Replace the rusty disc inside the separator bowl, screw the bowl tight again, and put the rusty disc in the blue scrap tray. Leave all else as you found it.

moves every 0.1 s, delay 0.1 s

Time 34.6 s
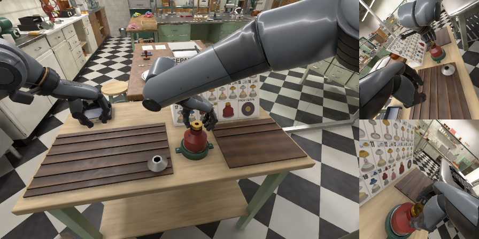C540 R516590356501600500599499513044t517517623i526577624m506577625r485578621e550504296 L440573340500600500426500433019t517471624i525435625m506436624r487460567e376554253 E503540

R500501499499536501500e484519509
R499501499500527500500
R499500499500517500500
R499500499500508500500
hold
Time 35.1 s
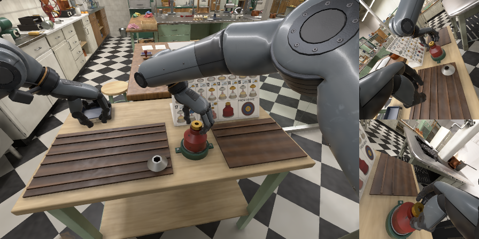C540 R516590356502600500588498453044t517517623i526577624m506577625r485578621e543513300 L440573340500600500426500433019t517471624i525435625m506436624r487460567e376553253 E503540

hold
R500500500500499500500m500498500r500498500
R500500500500497500500t500506500i499494500m500493500r501493500
R500500500500493500500t500512500i499489500m500488500r501488499
R500499500500489501500t500505500i499495500m500499499r501494499
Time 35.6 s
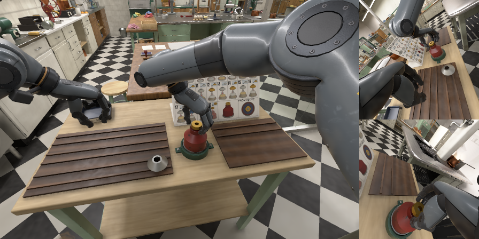C540 R515590356502600500589498455038t517519623i526574624m506573625r485574621e542513300 L440573340500600500426500433019t517471624i525435625m506436624r487460567e376553253 E503540

R499499500500480501500t500508498i500497499m500498498r500497500
R499500500500471500500t502522493i499490497m500494497
R499500499500461500500t503534487i499482495m500489497e513478489
R499499498499453500500t503536485i498481494m500488496
R500499497499449500500t503534486m500487496
